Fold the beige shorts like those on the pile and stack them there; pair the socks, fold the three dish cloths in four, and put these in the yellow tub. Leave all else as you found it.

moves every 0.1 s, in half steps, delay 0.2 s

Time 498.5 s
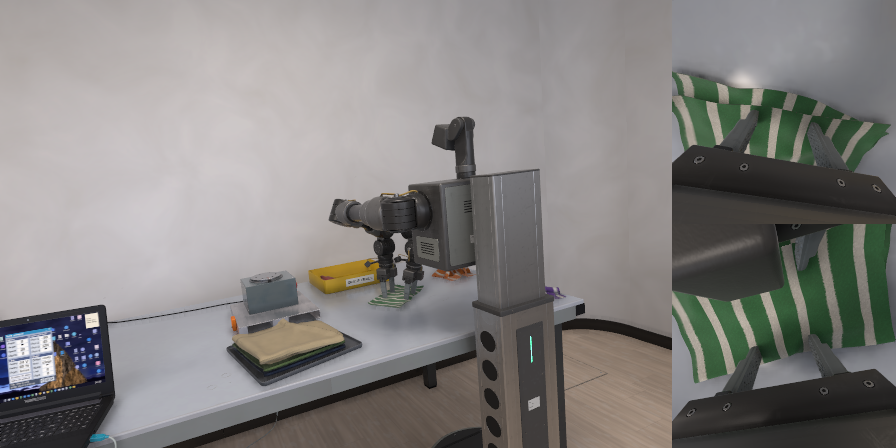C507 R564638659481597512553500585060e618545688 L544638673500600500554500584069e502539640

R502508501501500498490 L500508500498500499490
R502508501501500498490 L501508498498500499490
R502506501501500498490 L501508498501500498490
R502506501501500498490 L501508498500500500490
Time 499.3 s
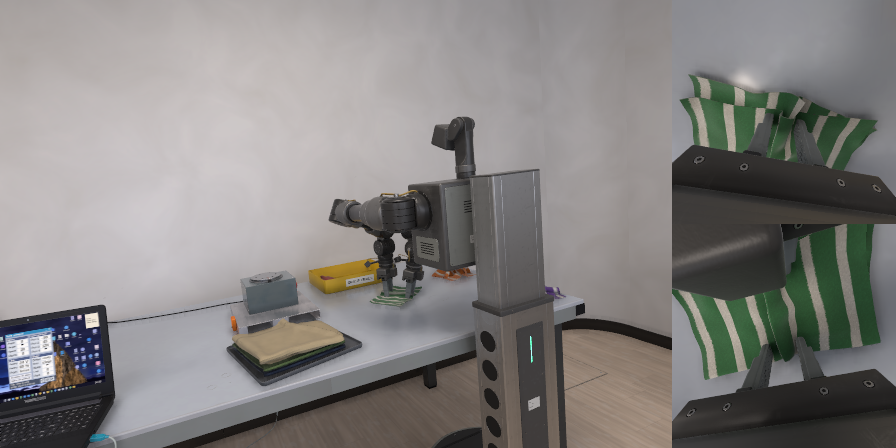C507 R564638659481597512553500585031e618545688 L544638673500600500553500585031e502539640

R502508501501500498490 L500510500500502500490
R502508501501500498490 L499508497498502499493
R502508501500500500493 L499508497498500499493
R502508501498500499493 L500508500498500499493
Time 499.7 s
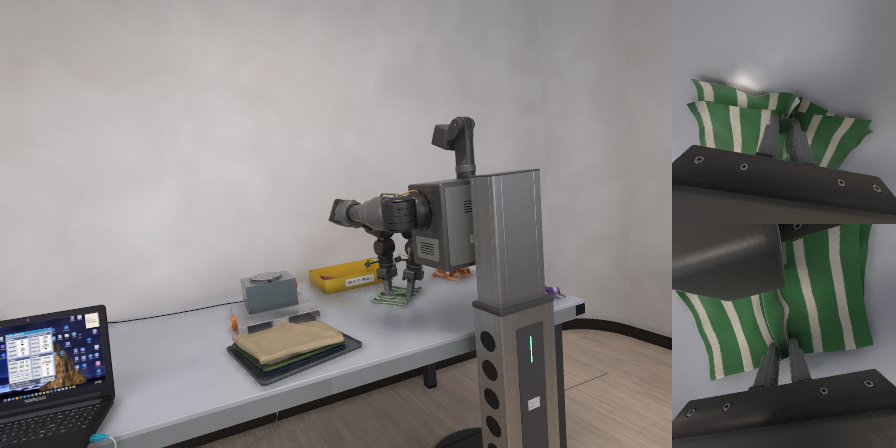C507 R564638659481597513553500585013e618545688 L544638673500600500554500584015e502539640

L500508500500500500493
L498510499500500500494
R504508502501500498500
R504508502501500498490 L498508499
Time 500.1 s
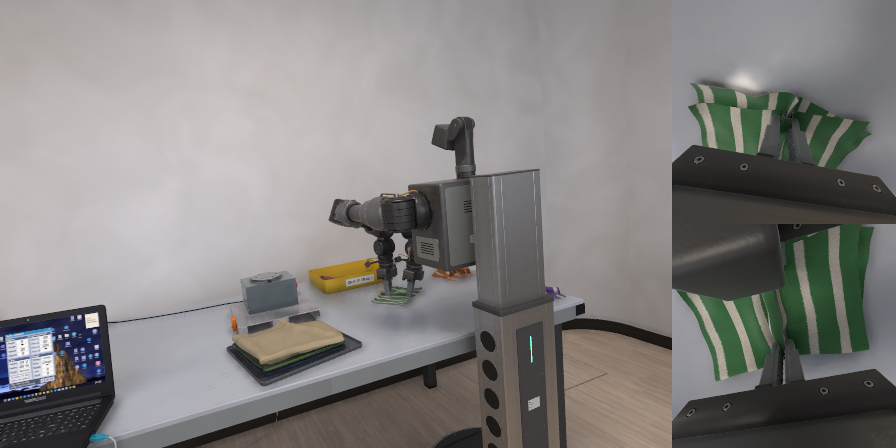C507 R564638659480597512553500584005e619545688 L544638673500600500554500584013e502539640

hold
R502508501
hold
hold
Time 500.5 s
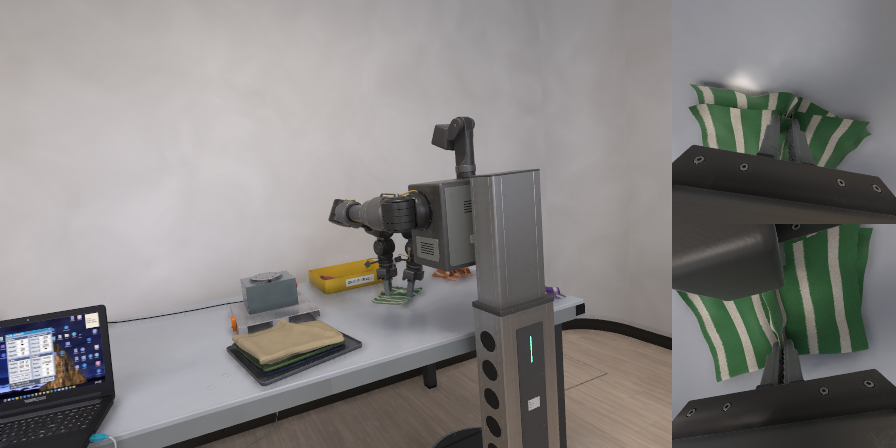C507 R564638659480597513553500584003e619545688 L544638673500600500554500584013e502539640

hold
hold
hold
L498510499
hold
L498508499
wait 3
L498502499500500500514
L497502497
L496502494
L495502491
L494502493
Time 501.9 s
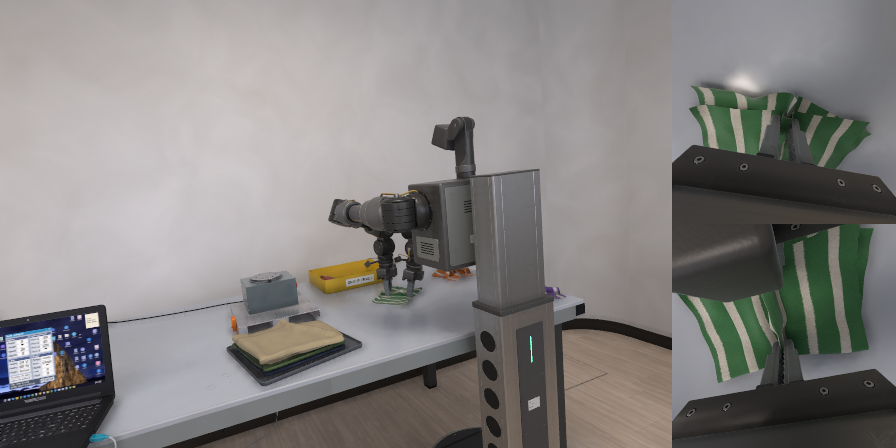C507 R564638659481597512553500585003e618545688 L544638672500600500554499584016e502539640

L495502496
L496502498
hold
hold
